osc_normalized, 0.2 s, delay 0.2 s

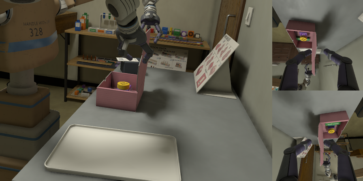R 526 -197 1007, 13 66 -74, -98 20 0, 34, tips 0 -26 147, 0 25 146. L 525 205 1007, 14 -65 -74, 98 21 0, 34, tips 0 25 146, 0 -25 147. Base. Camera 641 -1088 1212, -11 94 -33, 98 15 10

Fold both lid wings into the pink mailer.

[0.006, 0.088, -0.104, 0.000, 0.000, 0.000, 0.64, 0.000, 0.007, -0.001, 0.000, -0.009, 0.000, 0.012, -0.092, -0.103, 0.000, 0.000, 0.000, 0.62, 0.000, 0.000, 0.000, 0.000, 0.000, 0.000, 0.000, 0.000, 0.000]
